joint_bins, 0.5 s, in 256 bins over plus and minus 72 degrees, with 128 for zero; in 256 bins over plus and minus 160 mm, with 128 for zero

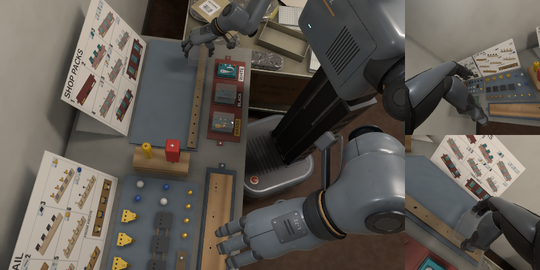R joints -34 58 -28 127 -16 -53 84, 342 -318 89, 2 0 -100, 93 -37 2, 72, tips 16 4 124, 28 91 125, 6 92 124, -13 42 57. L joints 21 87 14 124 84 -90 39, 501 347 557, 0 0 -100, -100 0 0, 96, tips 17 13 122, 29 -106 123, 6 -107 125, -18 -107 121. Torso joints 813. Base. Camera 628 347 1097, -17 -32 -93, -94 34 6

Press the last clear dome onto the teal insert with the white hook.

101 120 117 144 91 118 142 150 129 127 128 128 128 128 128 128 128 128 129 127 128 128 128 128 128 128 128 255 128 128 128 128 128 128 128 128 128 128 128 128 128 128 128 128
